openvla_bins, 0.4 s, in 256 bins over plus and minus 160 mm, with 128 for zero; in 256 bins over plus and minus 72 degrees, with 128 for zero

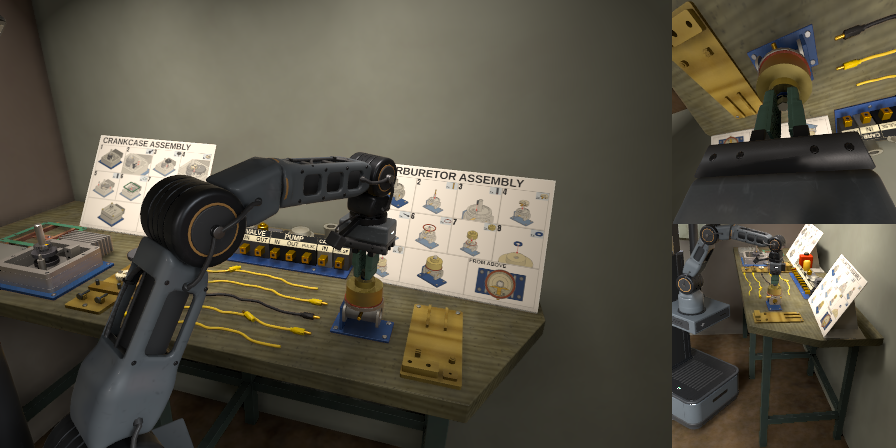R 57 87 811, -2 93 37, -90 -18 40, 12. Base. Camera 514, 2 -93 -37

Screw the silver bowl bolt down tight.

128 128 128 128 120 125 74 128 128 128
